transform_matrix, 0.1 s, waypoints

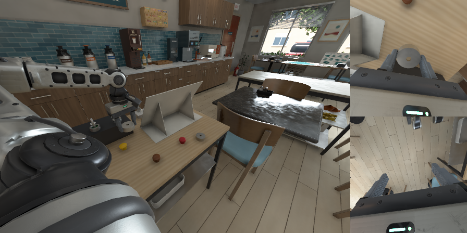R 311 -256 445, 0 0 -100, 0 100 0, 110. L 225 522 164, 0 0 -100, -99 -13 0, 55. Base. Head 48 32. Camera 100 66 480, 57 63 -54, 74 -67 0
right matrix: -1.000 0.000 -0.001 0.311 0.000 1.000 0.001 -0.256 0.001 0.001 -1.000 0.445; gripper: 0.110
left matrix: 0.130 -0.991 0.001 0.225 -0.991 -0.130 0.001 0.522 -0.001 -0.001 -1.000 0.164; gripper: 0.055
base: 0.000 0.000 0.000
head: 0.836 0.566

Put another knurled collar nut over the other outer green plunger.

right matrix: -1.000 0.000 0.000 0.312 0.000 1.000 0.001 -0.256 0.000 0.001 -1.000 0.445
left matrix: 0.219 -0.976 -0.002 0.218 -0.976 -0.219 -0.003 0.649 0.003 0.003 -1.000 0.204; gripper: 0.045
base: -0.001 0.000 0.000
head: 0.833 0.566
